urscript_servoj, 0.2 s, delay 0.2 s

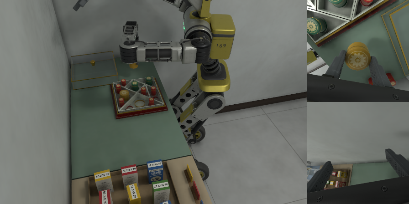R joints 113 4 -74 59 94 -57 40, 571 139 1270, 51 70 -50, 52 -71 -47, 110. L joints 90 9 -96 96 88 -84 -28, 383 -37 880, 1 -1 -100, 91 -42 1, 48. Torso joints 369. Base. Camera 175 1198 1720, 6 -73 -68, -100 -7 0
servoj([1.9656, 0.0638, -1.2834, 1.0249, 1.6423, -0.9870, 0.7029]) # right
rq_move(0) # right
servoj([1.5673, 0.1568, -1.6774, 1.6801, 1.5425, -1.4578, -0.4836]) # left
rq_move(143) # left
set_torso([0.369])
set_base([0.000, 0.000, 0.0000])

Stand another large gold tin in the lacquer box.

servoj([1.9597, 0.0694, -1.2880, 1.0408, 1.6354, -0.9802, 0.7118]) # right
servoj([1.5780, 0.4824, -1.7133, 1.9932, 1.5158, -1.4410, -0.6328]) # left
rq_move(166) # left
set_torso([0.374])
set_base([0.000, 0.000, 0.0004])
